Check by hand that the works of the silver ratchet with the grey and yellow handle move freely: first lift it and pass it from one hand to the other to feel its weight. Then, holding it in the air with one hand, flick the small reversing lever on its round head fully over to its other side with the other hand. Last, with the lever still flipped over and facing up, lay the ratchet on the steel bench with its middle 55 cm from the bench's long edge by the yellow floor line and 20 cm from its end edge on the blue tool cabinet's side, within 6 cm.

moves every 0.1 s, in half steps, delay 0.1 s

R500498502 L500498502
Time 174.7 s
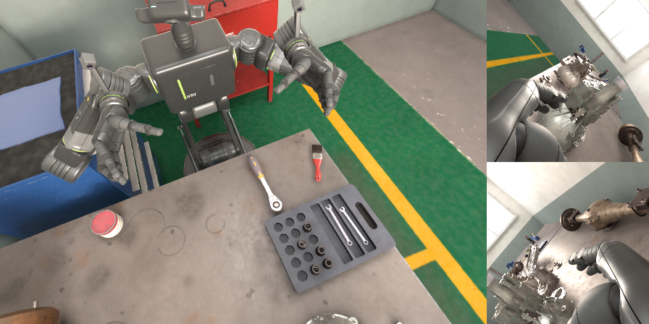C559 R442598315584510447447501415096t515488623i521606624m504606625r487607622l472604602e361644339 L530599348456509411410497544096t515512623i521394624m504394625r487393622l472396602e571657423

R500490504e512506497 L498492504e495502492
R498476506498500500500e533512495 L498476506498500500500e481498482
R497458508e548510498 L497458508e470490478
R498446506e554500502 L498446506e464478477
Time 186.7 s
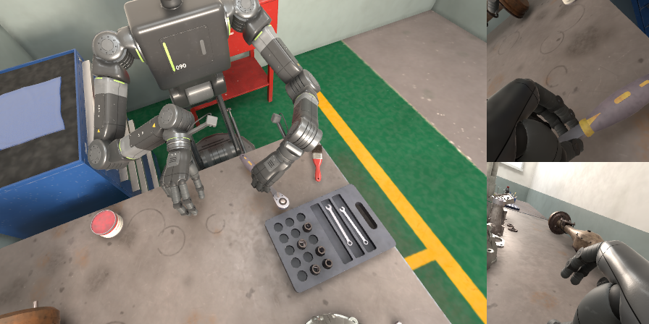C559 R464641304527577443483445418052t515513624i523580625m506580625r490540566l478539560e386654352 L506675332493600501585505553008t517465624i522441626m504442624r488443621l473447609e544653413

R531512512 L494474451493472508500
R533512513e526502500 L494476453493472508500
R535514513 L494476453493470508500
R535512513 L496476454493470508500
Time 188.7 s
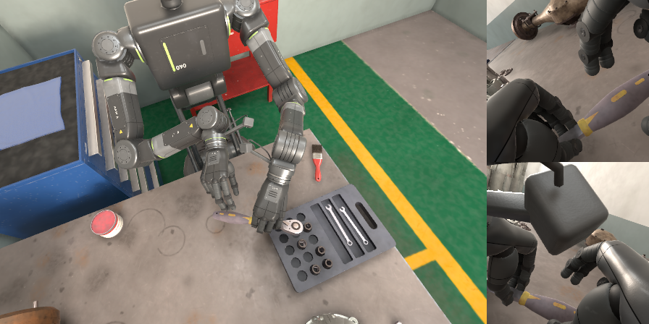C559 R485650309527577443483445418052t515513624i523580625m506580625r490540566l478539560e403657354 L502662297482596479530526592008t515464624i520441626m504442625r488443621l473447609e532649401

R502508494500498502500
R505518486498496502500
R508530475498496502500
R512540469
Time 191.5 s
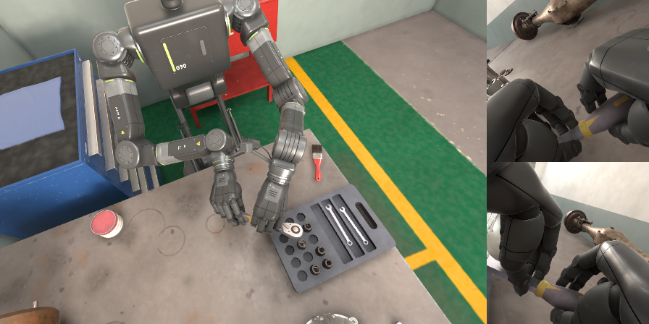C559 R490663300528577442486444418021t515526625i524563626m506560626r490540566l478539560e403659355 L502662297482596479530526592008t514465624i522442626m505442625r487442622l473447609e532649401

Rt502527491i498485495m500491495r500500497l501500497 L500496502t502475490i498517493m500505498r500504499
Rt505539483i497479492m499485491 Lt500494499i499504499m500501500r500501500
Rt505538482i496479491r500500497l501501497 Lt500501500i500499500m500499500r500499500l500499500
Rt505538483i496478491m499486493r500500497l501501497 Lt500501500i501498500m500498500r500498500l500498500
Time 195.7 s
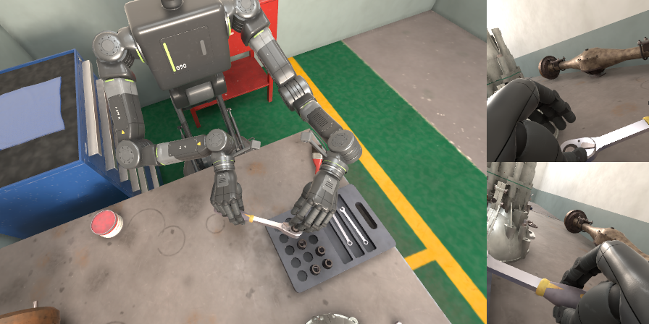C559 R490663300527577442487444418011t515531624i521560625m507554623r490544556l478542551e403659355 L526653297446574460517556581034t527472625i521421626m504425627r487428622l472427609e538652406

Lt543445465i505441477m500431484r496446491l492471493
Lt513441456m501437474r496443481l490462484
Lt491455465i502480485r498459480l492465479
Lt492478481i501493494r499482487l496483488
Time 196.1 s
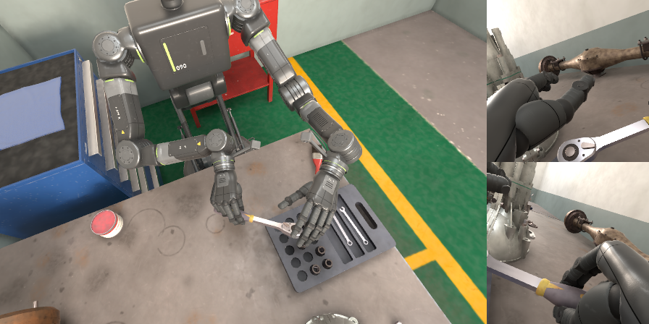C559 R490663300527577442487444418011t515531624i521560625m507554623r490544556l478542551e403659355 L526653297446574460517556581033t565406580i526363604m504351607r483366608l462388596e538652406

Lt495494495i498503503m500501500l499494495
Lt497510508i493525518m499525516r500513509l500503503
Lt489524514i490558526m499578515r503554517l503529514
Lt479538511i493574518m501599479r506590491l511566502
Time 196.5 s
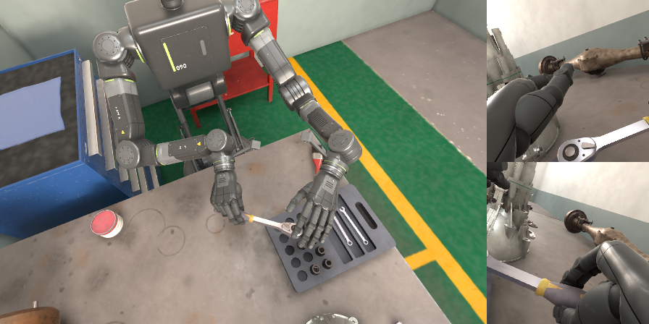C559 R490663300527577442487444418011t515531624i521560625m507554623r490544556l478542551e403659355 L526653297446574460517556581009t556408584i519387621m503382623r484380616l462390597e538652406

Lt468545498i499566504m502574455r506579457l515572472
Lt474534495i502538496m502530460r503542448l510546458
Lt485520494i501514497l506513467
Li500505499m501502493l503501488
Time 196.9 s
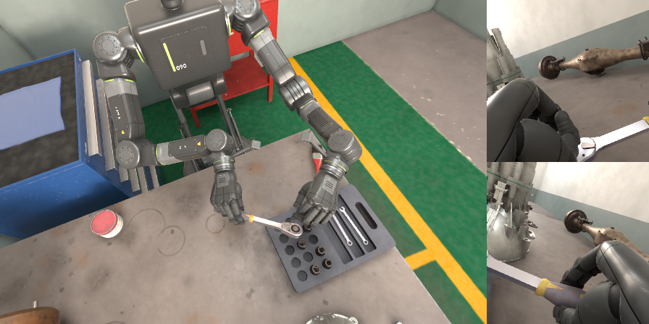C559 R490663300527577442487444418011t515531624i521560625m507554623r490544556l478542551e403659355 L526653297446574460517556581000t527452584i518449625m506456580r489459572l476462567e538652406

Lt498502498i500502500r500500497l501500496
L494502506496498498500
L489508511488496495500t499501499m500500499
L484520519480494494500t499501499
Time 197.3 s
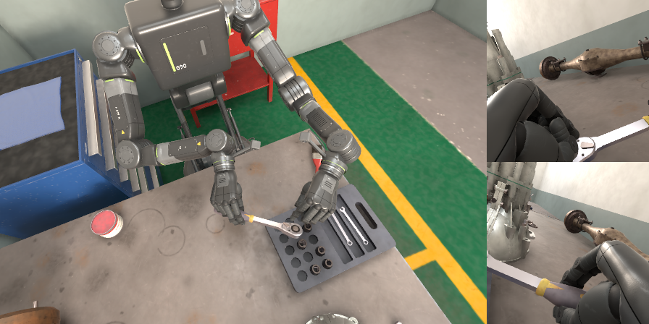C559 R490663299527577442487444418011t515531624i521560625m507554623r490544556l478542551e403659355 L525654297448574457517559579000t523456581i518452624m506457575r490459566l477462560e537655408

L480528523475492492500t499500499
L481528517479492492500t499500499
L484522503t499500500
L489514493496498500500
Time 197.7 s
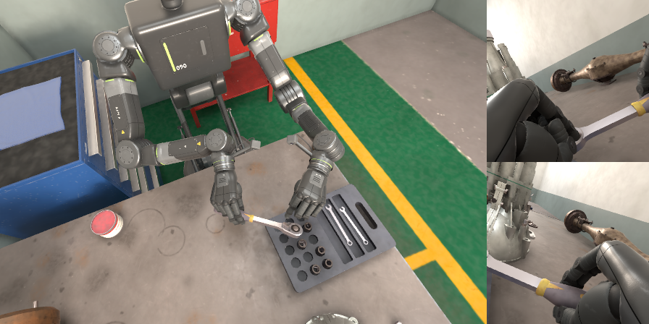C559 R490663300527577442487444418011t515531624i521560625m507554623r490544556l478542551e403659355 L522660299453569445516568571000t522456580i518453624m506457574r490459566l477462560e534664415

L493508491
L495500492
L497494492
L494492494
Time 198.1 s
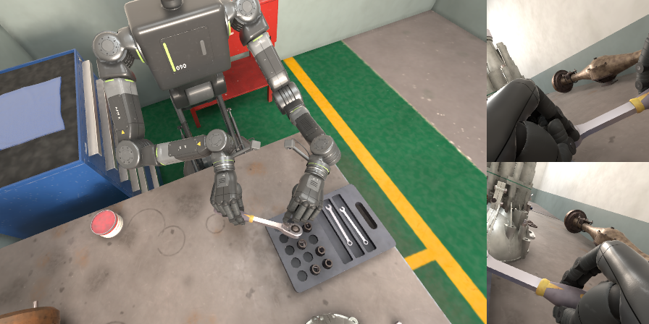C559 R490663299527577442487444418011t515531623i521560625m507554623r490544556l478542551e403659355 L521661297453569444516568571000t521456581i518453624m506457574r490459566l477462560e532664413

L494492494
L495494492i499498501
L497492492
L497492492i499497501
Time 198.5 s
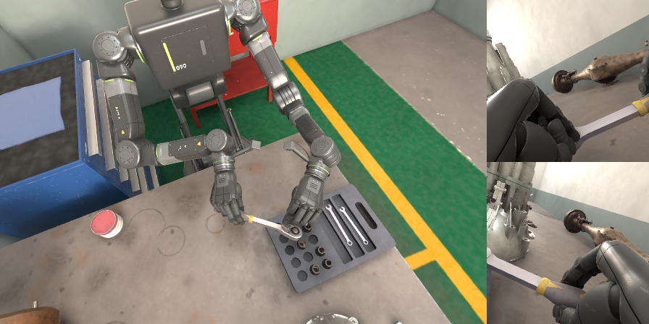C559 R490663299527577442486444418011t515532623i520560625m507554623r490543556l478542551e403659355 L521660295453569444516568571000t521456581i518454624m506457574r490459566l477462560e532663412

L495492492
L494494494
Li499497501
L502490506i499496501
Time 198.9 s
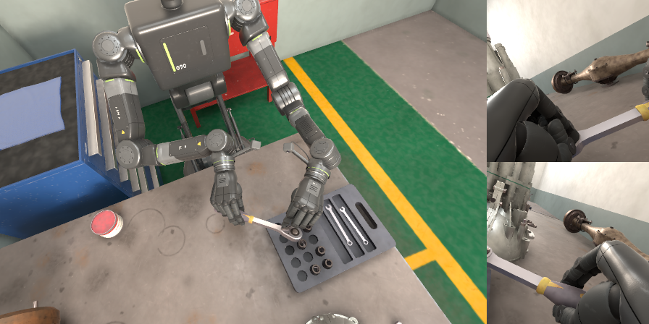C559 R490663299527577442486444418011t516532623i520561625m507554623r490543556l478542551e403659355 L520660294453569444516568571000t521456581i517454624m506457574r490459566l477462560e531661410

L505480512
Rt503535483i500477490m498491496 L521470520i499496501
Rt502532486i500480492m498493497 L538466525
Rt503535483i497481492m499493496 L556470526i500498501
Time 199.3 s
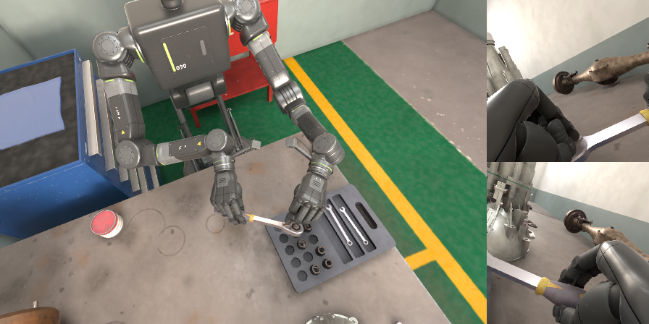C559 R490663300527577442486444418009t515532623i528558625m506553623r490544556l478542551e403659355 L523656296453569444516568571000t521456581i517453624m506457574r490459566l477462560e533661411

Rt505536482i493490496m500494497r500500499 L562480523
Rt511535483i496491496m500492496 L555490516i500499500
Ri496489495m499491495 L539492511i500501500
Rt509533484i496486494 L519494508
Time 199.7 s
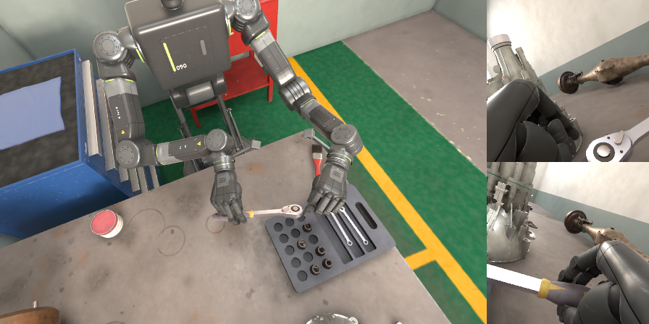C559 R490663300527577442487444419006t512535622i525558625m505554624r490544556l478542551e403659355 L536653300453569444516568571000t521456581i517452625m506457574r490459566l477462560e539658413

L506494504
Rt509532484i495484493m501492496
hold
hold
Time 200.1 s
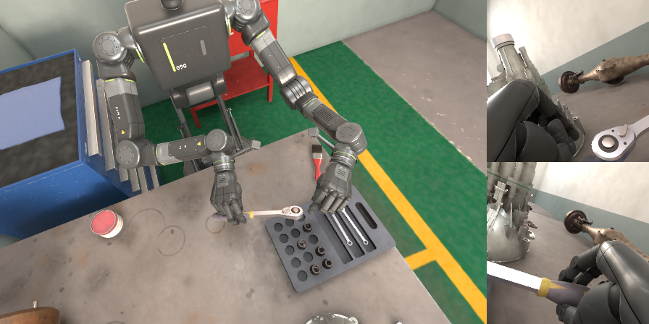C559 R490663300527577442487444419006t513535622i524557624m506554624r490544556l478542551e403659355 L537652300453569444516568571000t521456581i517452624m506457574r490459566l477462560e540658413

R492496503502502498500i497483493m499491495 L507494511
R484500505504504498500 L518490523
R473504506508508497500 L533484539
R465506507510512495500t509532484i495486494m500492496 L542482551
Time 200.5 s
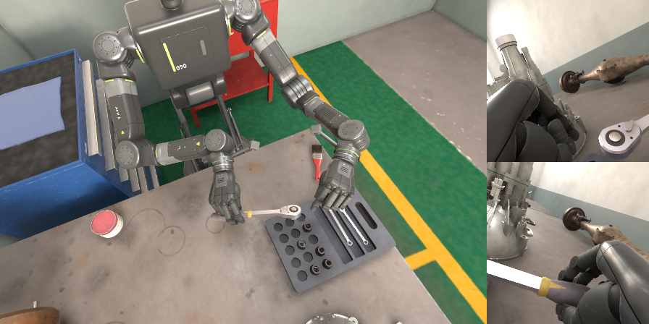C559 R487664300525579444484446417005t513535622i526556624m505554623r490544556l478542551e402660356 L541651304453569444516568571000t521456581i517452624m506457574r490459566l477462560e542658415

R455508509513514493500 L548478558e535498539
R447512510515516493500 L549478560
R439516511519520493500i497483493 L550478558
R437518511519522493500 L544480554
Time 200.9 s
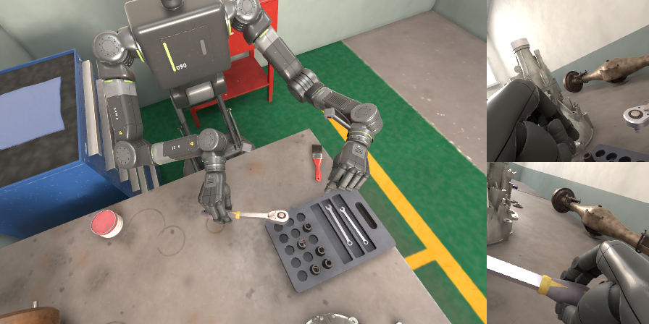C559 R477668302522583449473455415005t515536622i524557624m505554624r490544556l478542551e398663358 L551647316453569444516568571000t521456581i517452624m506457574r490459566l477462560e549658424

R437518511519522493500e475510506 L537482543
R435518509519522493500 L526486532
R435518509518520495500 L511492517
R435516509519520493500
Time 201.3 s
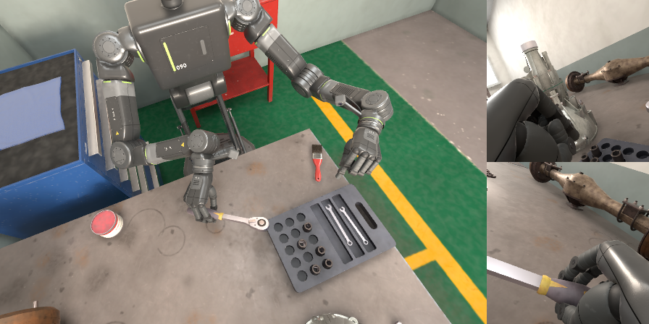C559 R464673304518589458458468415004t515536622i526557624m505554624r490544556l478542551e392665360 L558645322453569444516568571000t521456581i517452624m506457574r490459566l477462560e553658428

R435516511519522493500
R437518511519522493500
R437520511518522495500 L498496502
R437522509519520493500t508531485i495484493e469508510
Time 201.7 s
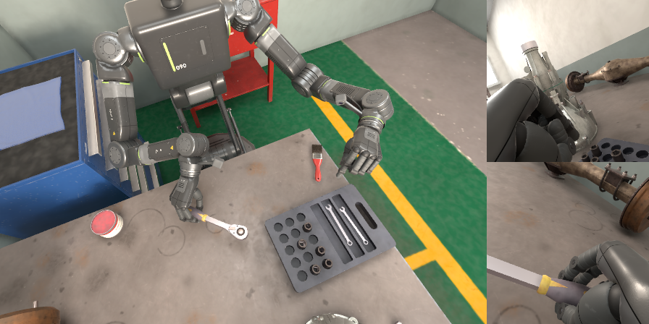C559 R453677306516593466446479418004t515536622i526557624m505554624r490544556l478542551e389667362 L557645322453569444516568571000t521456581i517452624m506457574r490459566l477462560e552658428

R443530510517518493500
R451538508512516495500
R471540506508510497500i495482492
R488536503
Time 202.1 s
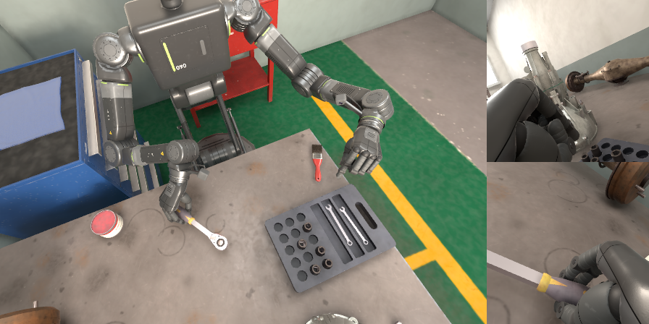C559 R442685308515596475436490424004t517537622i525558625m505554623r490544555l478542551e383670365 L557645322453569444516568571000t521456581i517452624m506457574r490459566l477462560e553658428

R498528502
R498520502t506529486i497479491
R500508502
hold
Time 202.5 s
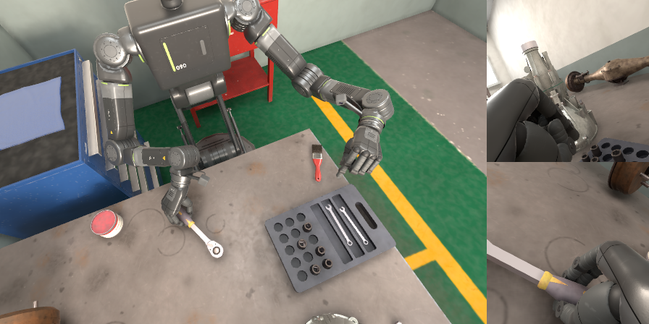C559 R441692308515596476435491424004t518537622i523559625m505552623r490544555l478542551e381673368 L557645322453569444516568571000t521456581i517452624m506457574r490459566l477462560e553658428

hold
hold
Rt504529485i497479490m500495497
R498494502
hold
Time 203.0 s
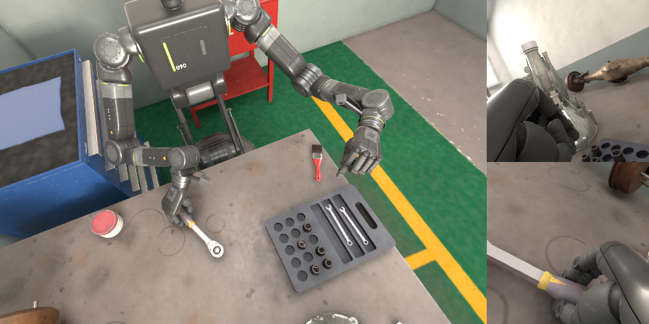C559 R442692308515596476436491424003t518537622i525558624m505552623r490544555l478542551e381673368 L557645322453569444516568571000t521456581i517452624m506457574r490459566l477462560e553658428

R498492502t503530486i495483493
hold
hold
Rt503529486i495481492
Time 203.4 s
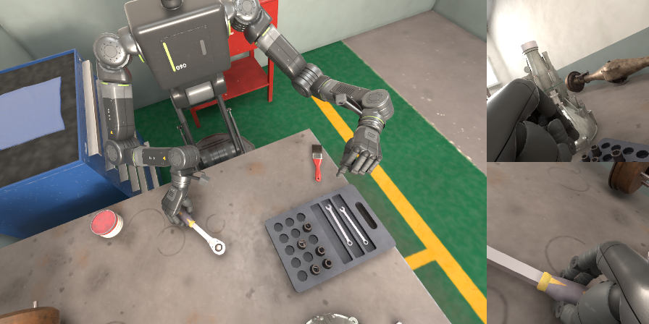C559 R442692308515596476436491424003t518537622i525558625m505552623r490544556l478542551e381673368 L557645322453569444516568571000t521456581i517452624m506457574r490459566l477462560e553658428

hold
R500496500500500502500i496480491m500495498
R500496500502500504500i497478490
hold
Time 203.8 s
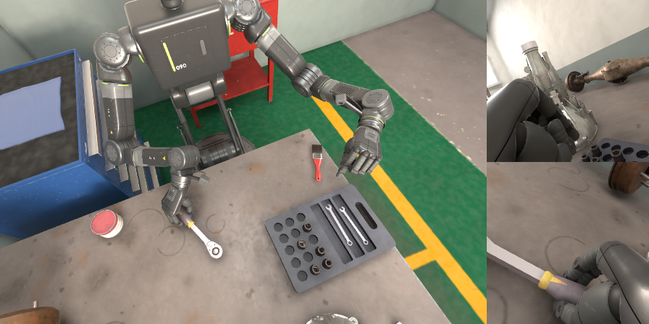C559 R442692308513596477436490424003t517537622i522558625m505552623r490544555l478542551e382672367 L557645322453569444516568571000t521456581i517452624m506457574r490459566l477462560e553658428

Rt502529486i496480491
Ri493485493
Rt504531485i492487494
R498496502
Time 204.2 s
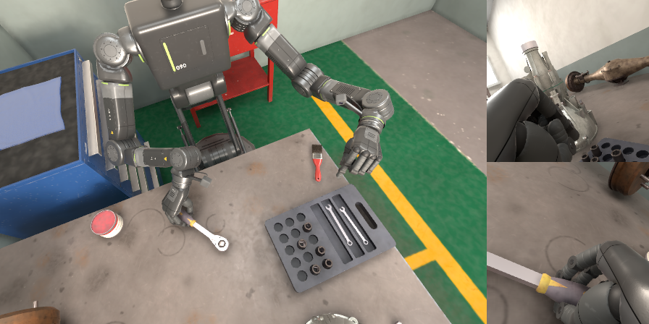C559 R442692308512597477436490424003t516536622i526556624m506552623r490544556l478542551e382672367 L557645322453569444516568571000t521456581i517452624m506457574r490459566l477462560e553658428

Rt504529486i495482492
Rt503528486i496479490
hold
Ri495481491
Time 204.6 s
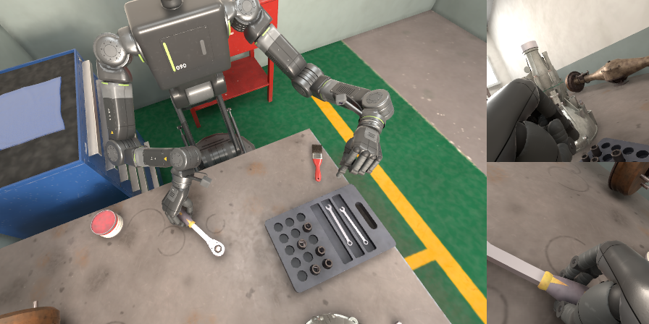C559 R442692308512597477436490424003t516537622i524557624m506552623r490544556l478542551e382672367 L557645322453569444516568571000t521456581i517452624m506457574r490459566l477462560e553658428

R496496502
hold
R498496502i494484493
hold
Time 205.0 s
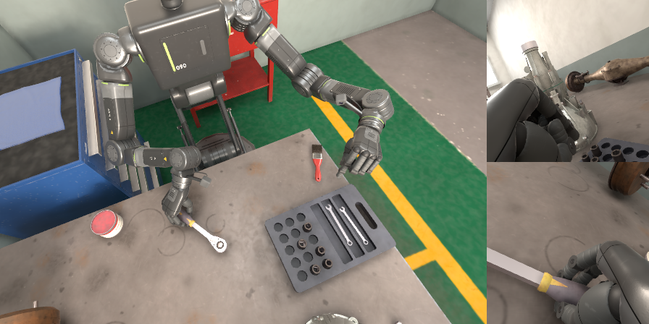C559 R441692308512597477436490424002t516537622i527555623m506552623r490544556l478542551e382672367 L557645322453569444516568571000t521456581i517452624m506457574r490459566l477462560e553658428

R498496502502500500500t502516494i496492497m500498499
R498496500508500501500t500499500i500499500m500499500r500500501
R500494500510500501500i501500500m500501500r500500501
Rt500499500i501500499m500502500r500500501
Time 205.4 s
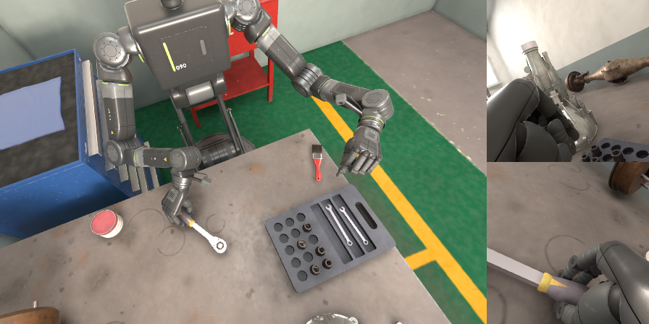C559 R441692308511598481436493424005t516534623i527557624m506552623r490544556l478542551e383671366 L557645322453569444516568571000t521456581i517452624m506457574r490459566l477462560e553658428

Rt500500499i500501499m500503499r500500499
R498494502t500499500i500502500m500503500r500500499
Rt500492501i500509501m500513501r500499502l500499503
R498492502500500500500t500484501i498517501m500521501r500497506
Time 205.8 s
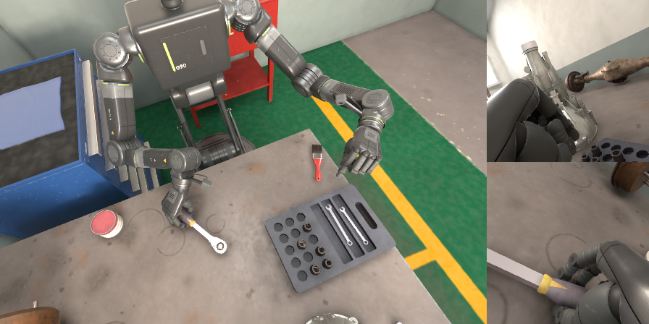C559 R442692308511598483436494423011t515532623i528559624m506556623r490544556l478542551e384671366 L557645322453569444516568571000t521456581i517452624m506457574r490459566l477462560e553658428

Rt500477500i495524500m500527500r500498504l501498506
R498494502t500480500i497519500m500523499r500497504l500499503
R498492502t500492500i497508500m500509500r500498503l500500503
R496482502498500500500t500501501m500499501r500499503l500500502
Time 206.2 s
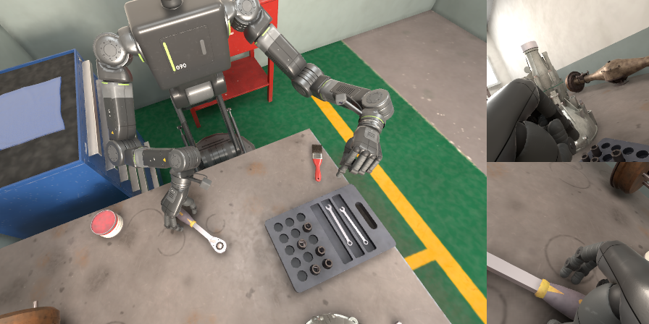C559 R441691308511598483436494423063t515508624i525584625m506587624r490540562l478540556e384671366 L557645322453569444516568571000t521456581i517452624m506457574r490459566l477462560e553658428

R496466502494500498500r500500502e493490489
R496450502488500495500r500500502
R496436498483500493500t500501500r500500502l501500501
R497430490477500490500r500501501
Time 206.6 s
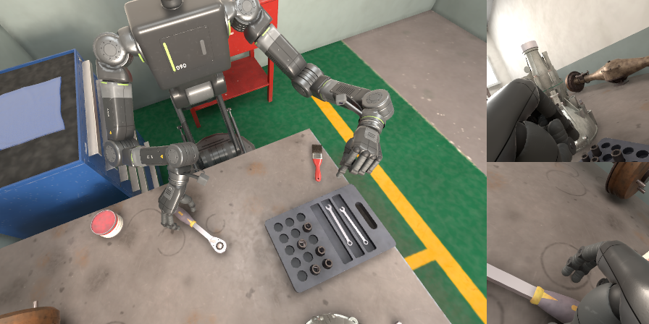C559 R441683308513596477436491424058t515510625i524583625m506584625r490539565l478540558e382669364 L557645322453569444516568571000t521456581i517452624m506457574r490459566l477462560e553658428

R499430484473500488500
R502432480471500488500l500499501
R500438480471500488500e487486489
R499446482475500488500
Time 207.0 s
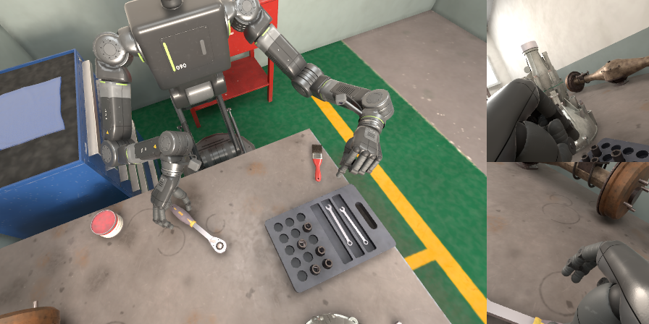C559 R442669304521589459435481427058t515511625i524583625m506583625r490540566l479539559e380667362 L557645322453569444516568571000t521456581i517452624m506457574r490459566l477462560e553658428

R499460488481500490500
R501470492486500495500
R498482496492500497500
hold
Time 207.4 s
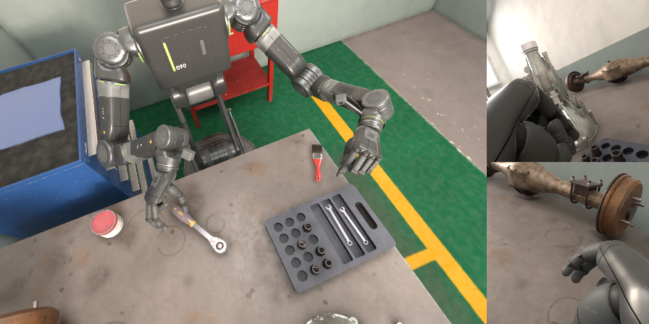C559 R442661301525582449434476429058t515511625i524583625m506583625r490540566l478539560e379666361 L557645322453569444516568571000t521456581i517452624m506457574r490459566l477462560e553658428

hold
R498498502
hold
hold
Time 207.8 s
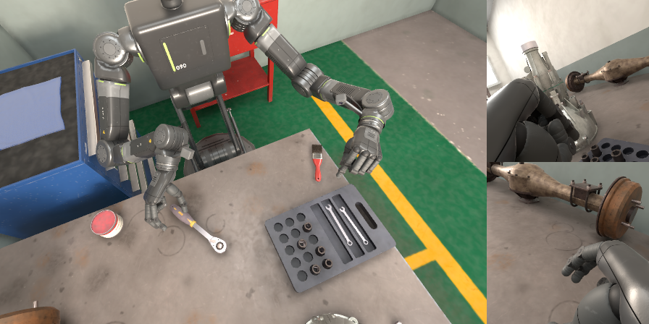C559 R442660301525581448433476429058t515511625i524583625m506583625r490540566l478539560e379666361 L557645322453569444516568571000t521456581i517452624m506457574r490459566l477462560e553658428

hold
hold
hold
hold
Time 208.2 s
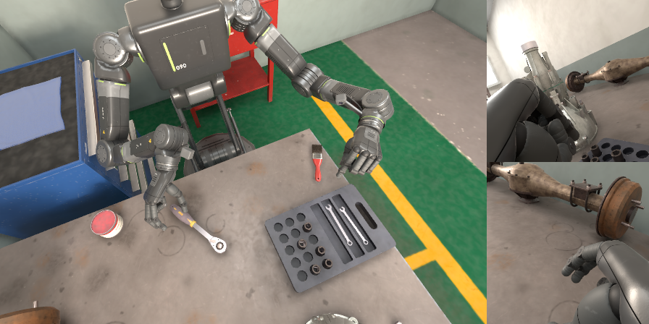C559 R442660301525581448433476429058t515511625i524583625m506583625r490540566l478539560e379666361 L557645322453569444516568571000t521456581i517452624m506457574r490459566l477462560e553658428

done
